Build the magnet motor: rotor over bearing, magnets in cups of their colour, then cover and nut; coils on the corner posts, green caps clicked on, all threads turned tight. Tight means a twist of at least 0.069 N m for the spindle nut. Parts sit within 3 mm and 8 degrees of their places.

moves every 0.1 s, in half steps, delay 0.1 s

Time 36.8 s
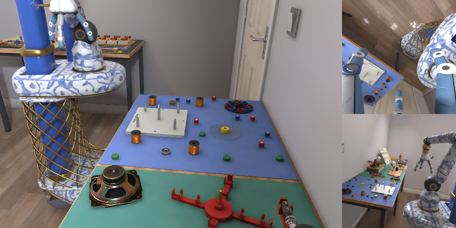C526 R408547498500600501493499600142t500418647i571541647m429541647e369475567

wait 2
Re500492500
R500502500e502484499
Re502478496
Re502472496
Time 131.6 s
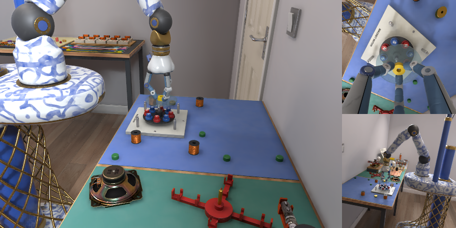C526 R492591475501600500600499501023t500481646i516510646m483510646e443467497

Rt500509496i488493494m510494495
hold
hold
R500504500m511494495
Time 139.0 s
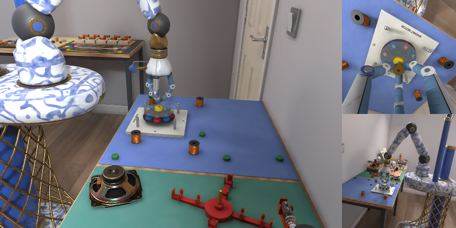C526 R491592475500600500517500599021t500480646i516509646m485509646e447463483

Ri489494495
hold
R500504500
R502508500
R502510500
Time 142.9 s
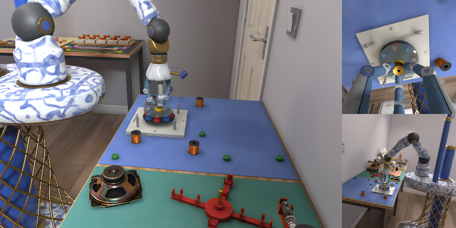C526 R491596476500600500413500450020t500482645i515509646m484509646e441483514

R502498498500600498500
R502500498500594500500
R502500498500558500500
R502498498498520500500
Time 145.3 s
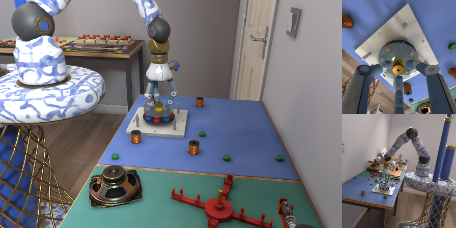C526 R491596475499600500550501413037t500474647i523513647m477514646e445472501

R500500502500394500500
R500500500500394502500
R500500500500394502500
R500498500502394502500e510484465
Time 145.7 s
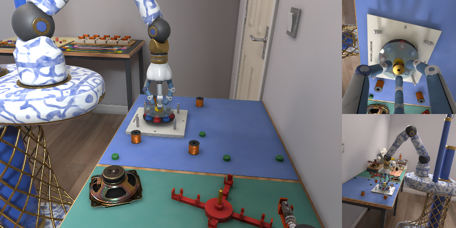C526 R491596475500600500597500478037t500474647i523513647m477514646e448468492

R498498500502394502500
R498500500502394500500
R500500500502394500500
R500500500500394500500e508492469
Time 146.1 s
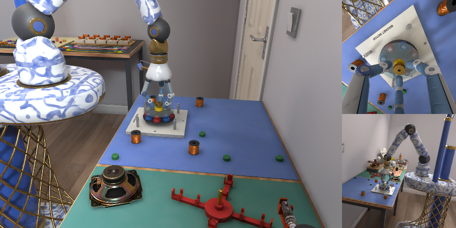C526 R491596475500600500583500556037t500474647i523513647m477514646e450465484

R500500502500394500500
R500500502500394502500
R500498500500394500500
R500498500502394500500e506494468
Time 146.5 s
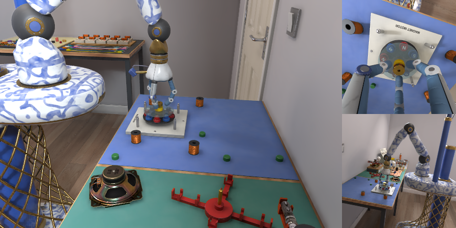C526 R491596475500600499515501599037t500474647i523513647m477514646e451463476

R500500500502396500500
R500500500502396500500
R500500500500394500500
R500500500500394500500
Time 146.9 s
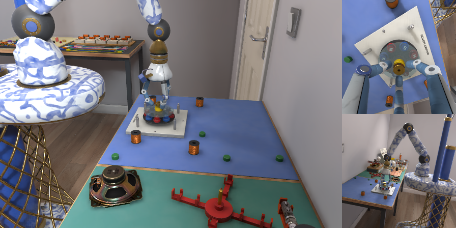C526 R491596475500600500438500578037t500474647i523513647m477514646e453463469

R498500502502394500500e506500470
R498498500502396500500
R498498500502394500500
R500500500502394500500e512506441
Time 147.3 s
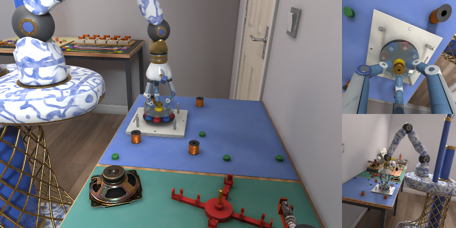C526 R491596475500600500400500508037t500474647i523513647m477514646e455463462

R500500502502394500500e517510423
R500498502502402498500e515514419
R500498500502442498500
R500498500502482500500
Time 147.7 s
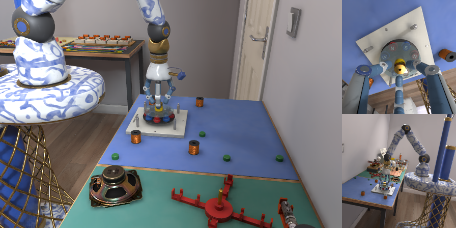C526 R491596474500600500417500445037t500474647i523513647m477514646e457465447

hold
hold
R500502498500502500500t500503500i497498500m502499500
R502502496500504500500t500505500i495497500m503498500e503504490
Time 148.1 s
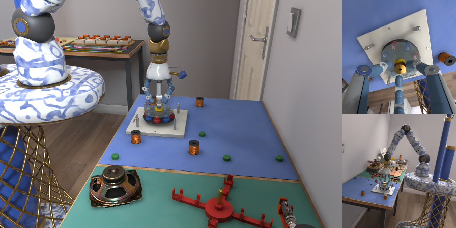C526 R491596474500600500417500444036t500474647i522513647m477514646e458465447

R502502494500504500500t500505500m503498500e503504486
R500502496500506500500t500505500i495497500m503498500e503504488
R500502498500512500500t500505500i495497500m503498500e503504488
R500500500500524500500t500505500i495497500m504498500
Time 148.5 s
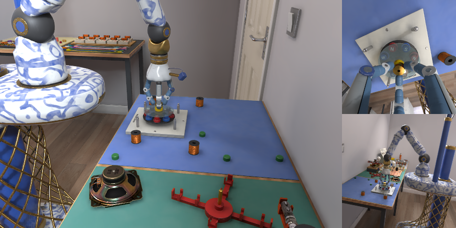C526 R491597473500600500414500449026t500480647i517510647m481511646e458466444

R500498502500556500500t500500499i499500499m504498500
R498500502500588502500t500502499i497499499m500499500
R498500502498602502500t500507497i489494495m506495497
R500500502498606502500t500514494i482490491m512492493
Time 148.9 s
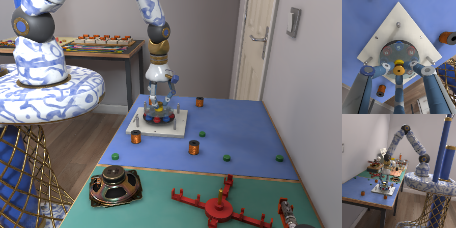C526 R491597474500600500400500505023t500481647i517509647m483510646e457465449

R500500502498606502500t500517492i478488487m517490490
R500498502498604502500
R500498502498604500500
R500498502498606500500
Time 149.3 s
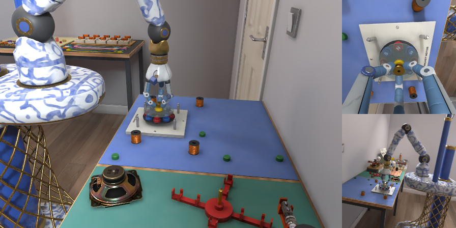C526 R491597474500600500435500576021t500482646i515509647m484509645e456464457

R500498502500606500500i480488488
R500498504500604500500
R500498504498604502500
R500498502498604502500
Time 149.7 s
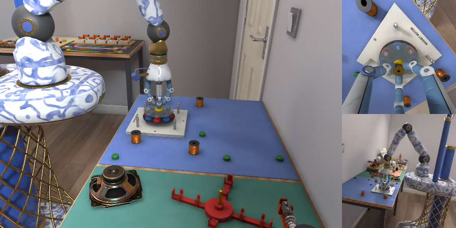C526 R491597474499600500511500599020t500482646i515509647m484509645e455463464

R500498502500604500500
R500498502500604500500
R500498504498604500500
R500498504498604500500
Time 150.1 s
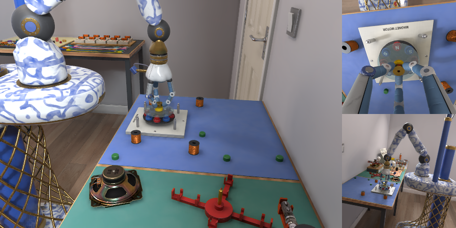C526 R491597475500600500580500561020t500482646i515509647m483509646e453463471

R500498502500604500500
R500498500500606500500i482487488m518492491
R500498502498606500500
R498498502498604500500
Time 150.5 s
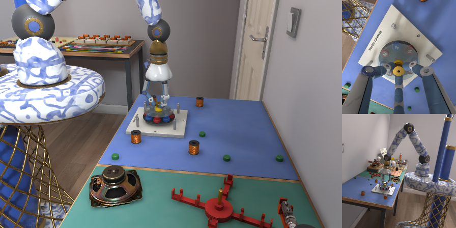C526 R491597475499600500599501483020t500482646i515509647m483510646e451464478

R498498500500604500500
R498498500500604500500
R498498500498604500500
R498498500498604500500e487512545
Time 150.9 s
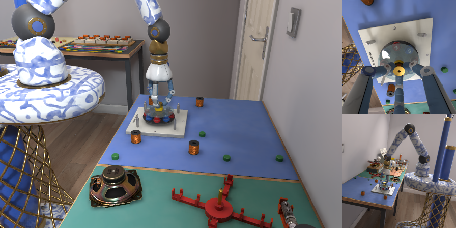C526 R491596475499600500556500417020t500483646i515509647m484511646e449466486

R498498500500604498500
R498498500500606498500
R498498500498606500500
R500498500498604500500m515490491
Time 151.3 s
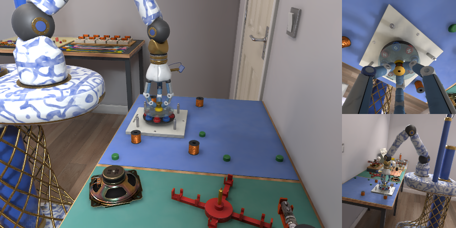C526 R491597476500600500479500402020t500483646i516508647m485511646e447469495

R500498498500604500500
R498498498500604498500
R498498498498604498500e487524541
R498498498500604500500
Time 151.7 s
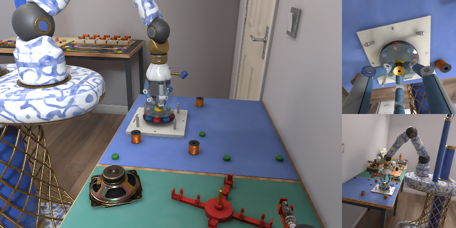C526 R491597476500600500415500448020t500482646i516508647m485510646e445474503

R500498498500604500500i479488487m515490491
R500498498498598500500e487532541
R500498498498560500500
R500498498500520500500
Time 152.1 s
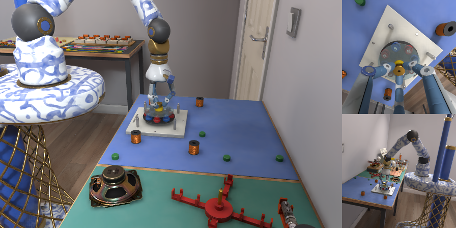C526 R491597476499600500401500511020t500482646i516509647m484510646e443479510

R500498498t501513494i482489489m512491493
Rt501510496i485490492m510493495
Rt501508497i488492494m508494496
R500498498500498500500t500503499i496497498m503498499
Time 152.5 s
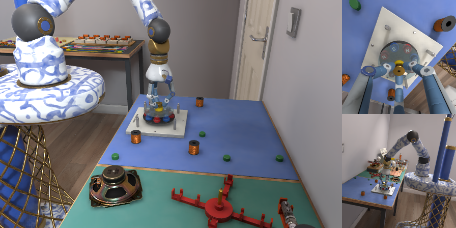C526 R491597475499600500401499513021t500482647i516509647m483510646e443479510

R500498498500496500500t500500499i501500500m500501500
R500498498500496500500t500499500i501501500m500501500
Rt500499499i502501499m499501499
Rt500498499m499501499
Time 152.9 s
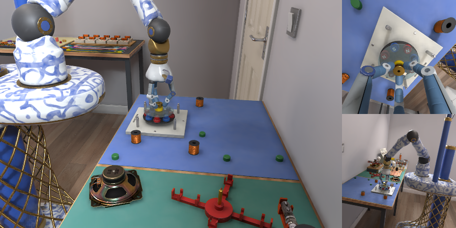C526 R491596475500600500401499510025t500480647i517510647m481511646e443479509

R500498500500492500500t500494500i506503500m496503500
R500498500500454500500t500494500m494503500e500492494
R500500502500414500500
R498500502500396500500t500498500m498500500
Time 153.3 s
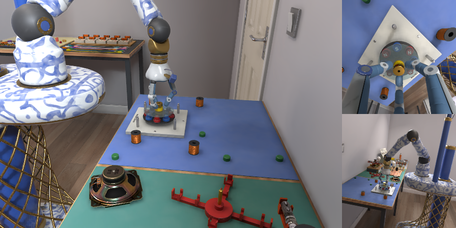C526 R491596475500600500403500476036t500474646i522512647m477514646e443477507

R498500500500394500500m501499500
R500500500500394502500
R500498502500394502500
R500498502502394502500e508480467
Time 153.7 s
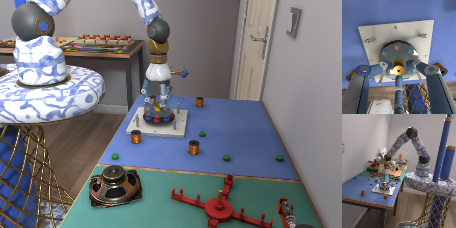C526 R491596476500600500451500413037t500474646i523513647m477513646e446471499

R500500500502392502500
R500500500500394500500
R500498500502394500500
R498498500502394502500
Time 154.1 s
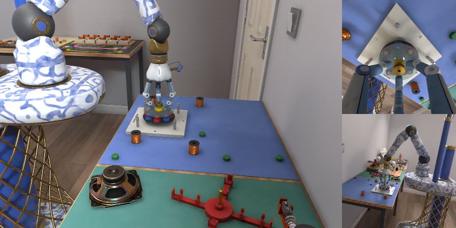C526 R491596476500600500532500405037t500474646i523513647m477513646e448467491

R500500500500394500500
R500500500500394500500
R500500500502396502500e510492469
R500500500502396502500
